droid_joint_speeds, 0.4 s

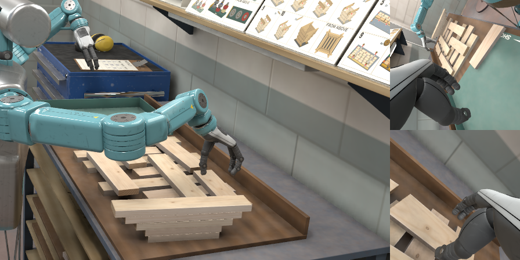R joints 109 54 -90 93 68 -68 48, 637 -305 91, 0 0 -100, 100 -7 0, 69, tips 15 5 124, 22 89 125, 4 89 125. L joints 83 72 -28 82 113 -106 -77, 478 444 215, 34 0 -94, 0 100 0, 40, tips 15 -19 124, 21 -74 125, 4 -75 125. Torso joints 203. Base. Camera -123 -1660 696, 42 85 -31, 90 -42 10

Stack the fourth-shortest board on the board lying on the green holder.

[-0.21, 0.03, -0.04, 0.04, -0.18, 0.18, 0.11, 0.28, 0.000, 0.000, 0.000, 0.000, 0.000, 0.000, 0.000, 0.000, 0.000, 0.00, 0.00, 0.00, 0.00, 0.00, 0.00, 0.00, 0.58, 0.000, 0.000, 0.000, 0.000, 0.000, 0.000, 0.000, 0.000, 0.000, 0.000, 0.000, 0.000, 0.000]
